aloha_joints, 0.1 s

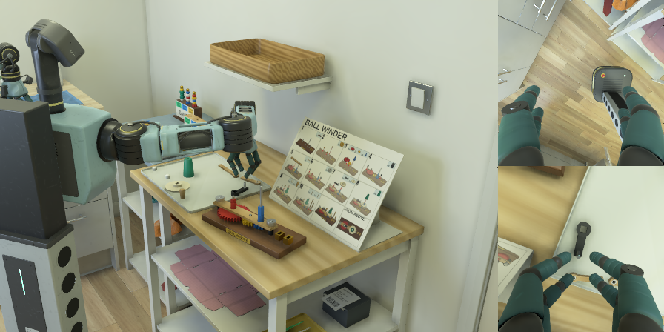R joints 98 67 -104 88 -86 83 121, 502 -389 876, 2 2 -100, 18 98 2, 24, tips 19 -21 131, 19 20 131, -19 20 131, -19 -20 131. L joints 80 96 -48 128 -68 114 -54, 302 370 1046, 0 0 -100, 0 -100 0, 112, tips 19 66 131, 19 -66 131, -19 -66 131, -19 66 131. Torso joints 625. Base. Camera -1065 -976 1620, 86 31 -40, 34 -94 0
[1.393, 1.680, -0.834, 2.226, -1.191, 1.992, -0.935, 1.00, 0.019, 0.066, 0.131, 0.019, -0.066, 0.131, -0.019, -0.066, 0.131, -0.019, 0.066, 0.131, 1.719, 1.163, -1.809, 1.542, -1.496, 1.445, 2.115, 0.22, 0.019, -0.021, 0.131, 0.019, 0.020, 0.131, -0.019, 0.020, 0.131, -0.019, -0.020, 0.131, 0.625, 0.000, 0.000, 0.000]

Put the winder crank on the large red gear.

[1.393, 1.681, -0.834, 2.226, -1.190, 1.992, -0.936, 1.00, 0.019, 0.066, 0.131, 0.019, -0.066, 0.131, -0.019, -0.066, 0.131, -0.019, 0.066, 0.131, 1.687, 1.142, -1.822, 1.519, -1.517, 1.424, 2.334, 0.21, 0.019, -0.021, 0.131, 0.019, 0.020, 0.131, -0.019, 0.020, 0.131, -0.019, -0.020, 0.131, 0.625, 0.000, 0.000, 0.000]
